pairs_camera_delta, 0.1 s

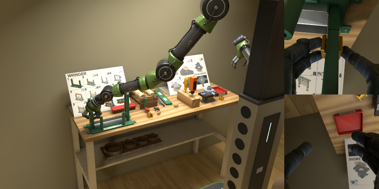R 717 -215 1907, -1 70 71, -95 21 -22, 60, tips 0 -39 145, 12 38 146, -12 38 146. L -308 134 1562, -25 57 78, -89 17 -41, 24, tips 0 21 145, 12 -21 146, -12 -21 146. Base. Camera 840, 1 -92 -40

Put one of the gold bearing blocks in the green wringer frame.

R: position x=+0 y=+0 z=+0 rotation rx=+0.0 ry=+0.0 rz=+0.1 grip=+1 thumb thumb_x=+0 thumb_y=+0 thumb_z=+0 index index_x=+0 index_y=+0 index_z=+0 middle middle_x=+0 middle_y=+0 middle_z=+0 | L: position x=+1 y=+5 z=+1 rotation rx=-0.2 ry=-0.1 rz=-0.1 grip=-15 thumb thumb_x=+0 thumb_y=-13 thumb_z=-4 index index_x=+0 index_y=+10 index_z=-3 middle middle_x=+0 middle_y=+12 middle_z=-4 | base forward=+0 left=+0 turn_left=+0.0
